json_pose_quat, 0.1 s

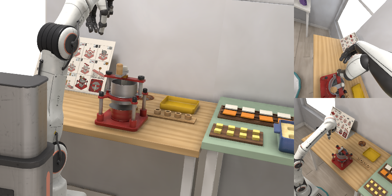R 504 -30 397, 0 0 -100, 71 70 0, 36, tips 22 38 177, 33 95 178, 9 95 178, -14 57 94, -31 55 84. Base. Camera -944 -441 596, 95 13 -30, 16 -98 8
{"arm": {"position": [0.504, -0.030, 0.397], "rotation": [0.002, -0.384, -0.923, 0.000], "gripper": 0.036, "thumb": [0.022, 0.038, 0.177], "index": [0.033, 0.095, 0.178], "middle": [0.009, 0.095, 0.178], "ring": [-0.014, 0.057, 0.094], "little": [-0.031, 0.055, 0.084]}, "base": [0.000, 0.000, 0.000]}

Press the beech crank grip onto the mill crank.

{"done": true}
